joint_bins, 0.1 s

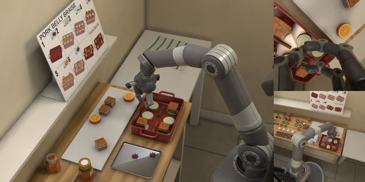R joints -7 25 -14 98 -15 53 13, 665 -70 110, 20 -13 -97, 84 -49 24, 58, tips 0 -43 176, 30 -21 141, 0 38 178, -30 -21 141. Torso joints 676. Base. Camera -219 1076 1376, 48 -59 -65, -78 -62 -1

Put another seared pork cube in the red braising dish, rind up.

133 134 135 118 130 132 108 97 128 128 128 128 128 128 128 128 128 128 128 128 128 128 128 128
